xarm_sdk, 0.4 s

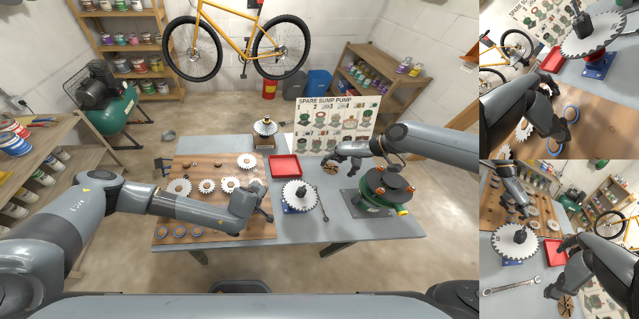R 503 -357 207, 0 0 -100, 60 80 0, 52, tips 17 0 124, 28 93 125, 6 44 75, -13 40 67. L 433 -70 62, 1 1 -100, -89 45 0, 31, tips 17 -14 109, 27 -79 110, 6 -44 75, -13 -40 67. Base. Head 0 50. Camera 127 0 708, 64 0 -77, 0 -100 0
right.set_servo_cartesian([502.9, -357.0, 207.3, -180.0, 0.1, 142.9])
right.set_gripper_position(462)
right.move_thumb(16.8, -0.3, 123.6)
right.move_index(27.8, 92.9, 125.1)
right.move_middle(5.6, 43.8, 74.8)
right.move_ring(-13.1, 40.3, 66.7)
left.set_servo_cartesian([433.4, -70.5, 62.4, -179.9, 0.4, -116.6])
left.set_gripper_position(271)
left.move_thumb(17.3, -14.1, 108.9)
left.move_index(26.9, -78.8, 110.1)
left.move_middle(5.6, -43.8, 75.0)
left.move_ring(-13.1, -40.2, 66.6)
base.move(0.0, 0.0, 0.0)
head.move(-0.1, 50.4)

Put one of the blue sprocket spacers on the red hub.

right.set_servo_cartesian([502.9, -357.1, 207.3, -180.0, 0.0, 142.9])
right.set_gripper_position(461)
right.move_thumb(16.2, -0.2, 123.9)
right.move_index(27.7, 92.8, 125.4)
right.move_middle(5.6, 43.9, 74.2)
right.move_ring(-13.2, 40.3, 66.8)
left.set_servo_cartesian([431.9, -69.5, 40.2, -179.9, 0.4, -116.6])
left.set_gripper_position(272)
left.move_thumb(17.4, -13.6, 109.6)
left.move_index(26.8, -78.7, 110.5)
left.move_middle(5.6, -43.8, 74.6)
left.move_ring(-13.1, -40.1, 66.7)
head.move(-0.2, 50.4)
